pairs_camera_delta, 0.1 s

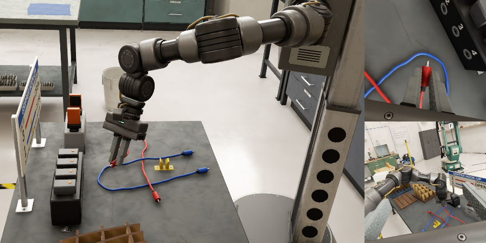R 155 -502 1431, -43 47 -77, -90 -29 33, 110. L -179 104 1229, -28 95 11, -86 -30 41, 13. Camera 766, 8 -87 -48

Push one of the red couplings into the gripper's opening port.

R: position x=+0 y=+0 z=+1 rotation rx=+0.0 ry=+0.1 rz=+0.0 | L: position x=+13 y=-34 z=+43 rotation rx=-1.5 ry=+12.9 rz=+7.4 grip=-13
